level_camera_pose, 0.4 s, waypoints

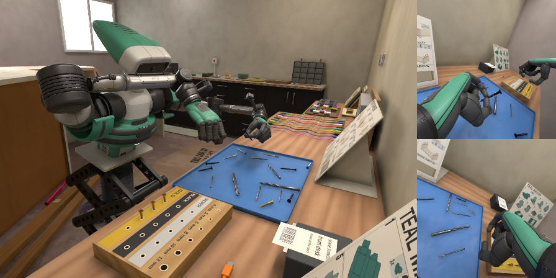R 18 269 742, 10 99 -2, 70 -8 -71, 12, tips 17 28 106, 18 66 107, 7 44 74, -10 40 66, -22 39 60. L 163 301 910, -65 49 -59, -55 23 80, 0, tips 17 -38 106, 19 -54 108, 6 -44 64, -10 -42 58, -21 -41 53. Base. Camera 426, 1 32 95, 100 -4 0
R505567436510599498570492429012t500500500i500500500m500500500r500500500l500500500 L541575478435549441445523580000t500500500i500500500m500500500r500500500l500500500 B500500500

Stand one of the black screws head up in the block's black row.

R522557460513599502561494421012 L537567475435516426425505566000t500496498i501504498r501500500l501500500 B500499500
